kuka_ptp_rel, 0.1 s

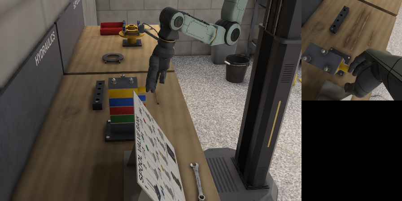R joints -34 9 106 -5 -105 132, 510 281 217, 26 61 -75, -1 -77 -64, 32, tips 19 30 148, 30 82 150, 8 81 149, -14 48 79. Torso joints 833. Base. Camera 600 1273 733, -8 -86 -50, -100 9 1

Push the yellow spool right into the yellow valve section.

PTP_REL {A1 0.13, A2 0.05, A3 -0.05, A4 0.03, A5 0.00, A6 -0.12}
GRIP(31.9)
